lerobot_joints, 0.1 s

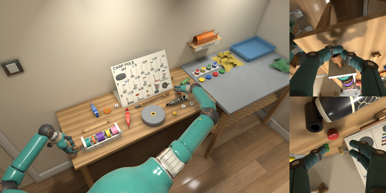R joints 50 94 -46 57 127 -28 -100, 592 -719 60, 71 -13 -69, 38 90 22, 50, tips 0 -34 145, 12 33 147, -12 33 147. L joints 82 53 -46 98 86 -86 -142, 523 99 44, -4 -34 -94, 95 -31 7, 4, tips 0 13 143, 12 3 141, -12 -20 147. Torso joints 377. Base. Camera -224 57 1151, 59 -34 -73, -50 -87 0
{"right_j1.pos": 50.4, "right_j2.pos": 94.4, "right_j3.pos": -45.8, "right_j4.pos": 57.1, "right_j5.pos": 127.3, "right_j6.pos": -27.7, "right_j7.pos": -99.6, "right_grip.pos": 39, "right_thumb_x.pos": 0.0, "right_thumb_y.pos": -33.6, "right_thumb_z.pos": 145.2, "right_index_x.pos": 11.5, "right_index_y.pos": 33.0, "right_index_z.pos": 146.8, "right_middle_x.pos": -11.5, "right_middle_y.pos": 33.2, "right_middle_z.pos": 146.6, "left_j1.pos": 82.2, "left_j2.pos": 53.2, "left_j3.pos": -45.7, "left_j4.pos": 97.8, "left_j5.pos": 86.3, "left_j6.pos": -85.6, "left_j7.pos": -141.8, "left_grip.pos": 3, "left_thumb_x.pos": 0.0, "left_thumb_y.pos": 12.6, "left_thumb_z.pos": 143.5, "left_index_x.pos": 11.5, "left_index_y.pos": 3.5, "left_index_z.pos": 140.5, "left_middle_x.pos": -11.5, "left_middle_y.pos": -20.0, "left_middle_z.pos": 147.1, "t1.pos": 376.7, "forward.pos": 0.0, "left.pos": 0.0, "turn_left.pos": 0.0}

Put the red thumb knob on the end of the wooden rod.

{"right_j1.pos": 50.3, "right_j2.pos": 94.4, "right_j3.pos": -45.7, "right_j4.pos": 57.1, "right_j5.pos": 127.5, "right_j6.pos": -27.7, "right_j7.pos": -99.8, "right_grip.pos": 40, "right_thumb_x.pos": 0.0, "right_thumb_y.pos": -33.8, "right_thumb_z.pos": 145.3, "right_index_x.pos": 11.5, "right_index_y.pos": 33.3, "right_index_z.pos": 146.8, "right_middle_x.pos": -11.5, "right_middle_y.pos": 33.7, "right_middle_z.pos": 146.4, "left_j1.pos": 83.9, "left_j2.pos": 51.7, "left_j3.pos": -47.4, "left_j4.pos": 97.4, "left_j5.pos": 86.2, "left_j6.pos": -84.9, "left_j7.pos": -140.1, "left_grip.pos": 0, "left_thumb_x.pos": 0.0, "left_thumb_y.pos": -9.2, "left_thumb_z.pos": 131.4, "left_index_x.pos": 11.5, "left_index_y.pos": 8.5, "left_index_z.pos": 138.5, "left_middle_x.pos": -11.5, "left_middle_y.pos": 9.0, "left_middle_z.pos": 134.1, "t1.pos": 376.9, "forward.pos": 0.0, "left.pos": -0.1, "turn_left.pos": 0.0}
